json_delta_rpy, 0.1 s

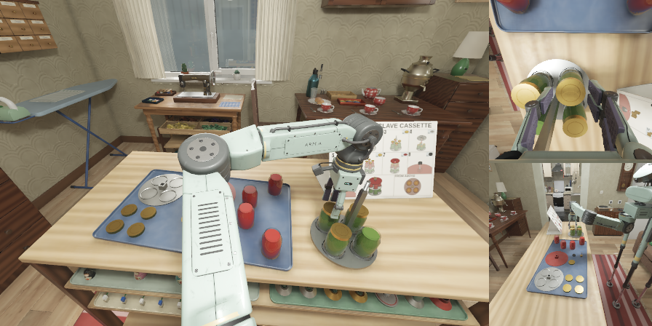R 680 -233 115, 0 0 -100, 100 -9 0, 61. Base. Camera 244 6 559, 82 6 -57, 7 -100 0

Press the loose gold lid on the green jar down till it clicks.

{"arm": {"position": {"x": 0.0, "y": 0.0, "z": 2.8}}}
